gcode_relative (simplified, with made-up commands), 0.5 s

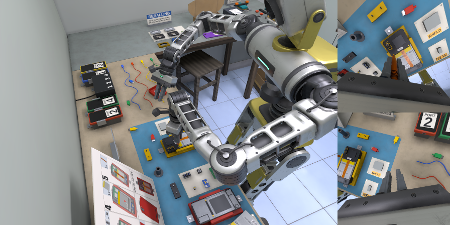R 434 -245 909, 39 31 -87, 63 -78 0, 14. L 394 -5 889, 0 0 -100, -62 -79 0, 14. Base. Camera 523 553 1615, -12 -69 -71, -98 20 -3

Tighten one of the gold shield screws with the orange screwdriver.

T2 G91 G1 X-0.6 Y-0.7 Z-1.6 A0.0 B0.1 C48.1 S0.0
